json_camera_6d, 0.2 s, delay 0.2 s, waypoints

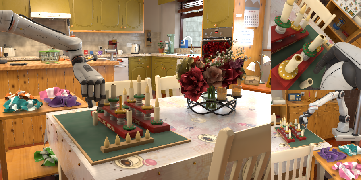R -180 69 1129, 0 98 18, 69 13 -71, 24, tips 21 35 176, 21 99 178, 9 61 105, -14 57 94, -30 55 85. Camera 1136, -1 -98 -18
{"arm": {"position": [-0.180, 0.069, 1.129], "rotation": [0.724, -0.123, 0.678, 0.689, 0.126, -0.714], "gripper": 0.024, "thumb": [0.021, 0.035, 0.176], "index": [0.021, 0.099, 0.178], "middle": [0.009, 0.061, 0.105], "ring": [-0.014, 0.057, 0.094], "little": [-0.030, 0.055, 0.085]}}

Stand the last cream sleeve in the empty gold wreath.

{"arm": {"position": [-0.179, 0.095, 1.134], "rotation": [0.716, -0.121, 0.688, 0.699, 0.119, -0.705], "gripper": 0.024, "thumb": [0.022, 0.035, 0.176], "index": [0.021, 0.098, 0.178], "middle": [0.009, 0.062, 0.105], "ring": [-0.014, 0.057, 0.094], "little": [-0.030, 0.056, 0.085]}}
